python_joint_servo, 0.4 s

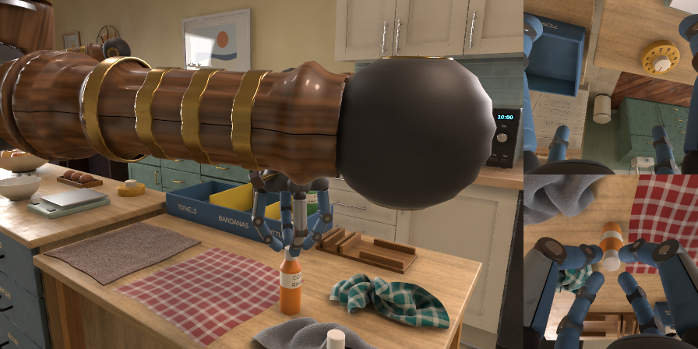R joints 80 87 -88 130 89 -94 5, 502 -385 147, 0 0 -100, 70 71 -1, 35, tips 0 -27 178, 26 0 178, 0 27 178, -27 0 178. L joints 63 95 -78 113 85 -93 20, 680 349 270, 25 7 -97, -84 50 -18, 195, tips 0 110 179, 110 0 179, 0 -110 179, -110 0 179. Torso joints 310. Base. Camera -69 -758 437, 77 60 -23, 62 -79 0
right.servo_j([1.388, 1.522, -1.533, 2.263, 1.555, -1.634, 0.079])
right.gripper.move(0.035)
right.move_thumb(0.000, -0.027, 0.178)
right.move_index(0.026, 0.000, 0.178)
right.move_middle(0.000, 0.027, 0.178)
right.move_ring(-0.027, 0.000, 0.178)
left.servo_j([1.104, 1.655, -1.363, 1.973, 1.490, -1.615, 0.344])
left.gripper.move(0.195)
left.move_thumb(0.000, 0.110, 0.179)
left.move_index(0.110, 0.000, 0.179)
left.move_middle(0.000, -0.110, 0.179)
left.move_ring(-0.110, 0.000, 0.179)
torso.move(0.310)
base.move(0.000, 0.000, 0.000)

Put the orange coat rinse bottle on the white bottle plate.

right.servo_j([1.392, 1.506, -1.575, 2.265, 1.513, -1.611, 0.077])
right.gripper.move(0.037)
right.move_thumb(0.000, -0.029, 0.179)
right.move_index(0.028, 0.000, 0.179)
right.move_middle(0.000, 0.028, 0.179)
right.move_ring(-0.028, 0.000, 0.179)
left.servo_j([1.105, 1.652, -1.367, 1.974, 1.486, -1.613, 0.345])
torso.move(0.312)
